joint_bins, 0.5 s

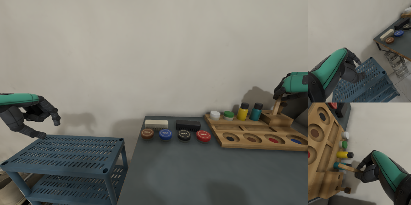R joints 101 71 -66 77 107 -54 -79, 672 -435 165, 69 -21 -69, 40 91 12, 2, tips 15 34 125, 16 56 126, 7 45 63, -10 43 56, -22 42 51. L joints 90 112 -49 132 104 -55 19, 432 328 160, 23 -15 -96, -95 16 -25, 14, tips 15 -26 124, 15 -68 125, 6 -43 74, -10 -40 66, -21 -39 60. Torso joints 158. Base. Head 6 10. Camera 204 10 342, 91 10 -40, 10 -99 -3

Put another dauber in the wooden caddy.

129 81 139 43 135 114 57 0 129 131 127 129 125 126 128 128 128 128 128 128 128 128 128 128 128 128 128 128 128 128 38 128 128 128 128 128 128 128 128 128 128 128 128 128 128 128 128 128 128 128 128 128
